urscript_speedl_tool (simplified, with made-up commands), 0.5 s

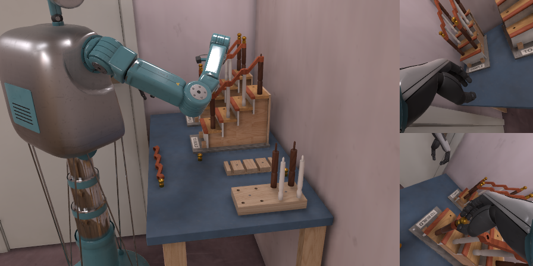R 34 432 1387, 2 100 1, -19 0 98, 19, tips 15 29 124, 24 63 125, 6 64 125. L -271 537 1610, 5 100 3, -79 6 -61, 25, tips 15 -27 124, 24 -66 125, 6 -67 125. Base. Camera 1597, -2 42 91, 100 4 0

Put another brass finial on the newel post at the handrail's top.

right: speedl(in_tool([-0.040, -0.090, -0.072, -0.01, -0.02, 0.09]), a=5)
right: rq_move(167)
right: set_thumb([0.000, 0.000, 0.000])
right: set_index([0.000, 0.001, 0.000])
right: set_middle([0.000, 0.002, 0.000])
left: speedl(in_tool([0.000, 0.000, 0.000, 0.00, 0.00, 0.00]), a=5)
left: rq_move(189)
left: set_thumb([0.000, 0.000, 0.000])
left: set_index([0.000, 0.000, 0.000])
left: set_middle([0.000, 0.000, 0.000])
set_base([0.000, 0.000, 0.000])
